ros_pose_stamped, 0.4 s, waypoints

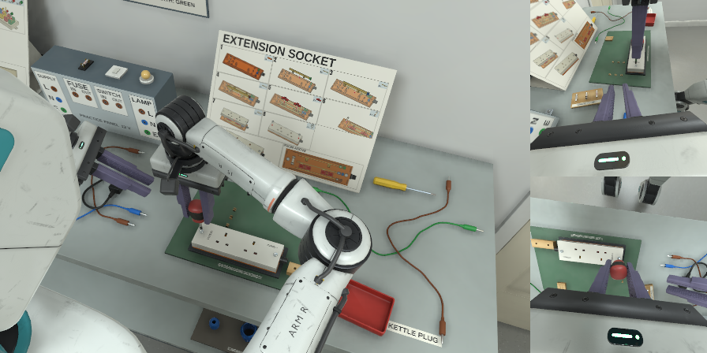R 452 -14 108, 0 -1 -100, -3 100 -1, 35. L 476 125 103, 24 -73 -64, -95 -31 0, 20. Camera 51 -293 821, 59 21 -78, 36 -93 3
right_pose: {position: {x: 0.4521, y: -0.0144, z: 0.1077}, orientation: {x: -0.014, y: 1.000, z: -0.005, w: 0.000}}
right_gripper: {position: 0.0349}
left_pose: {position: {x: 0.4759, y: 0.1248, z: 0.1035}, orientation: {x: 0.733, y: -0.533, z: 0.341, w: 0.249}}
left_gripper: {position: 0.0200}

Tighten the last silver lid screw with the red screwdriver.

right_pose: {position: {x: 0.4512, y: -0.0146, z: 0.0953}, orientation: {x: 0.081, y: 0.997, z: -0.004, w: 0.000}}
right_gripper: {position: 0.0250}
left_pose: {position: {x: 0.4758, y: 0.1247, z: 0.1034}, orientation: {x: 0.733, y: -0.533, z: 0.341, w: 0.249}}
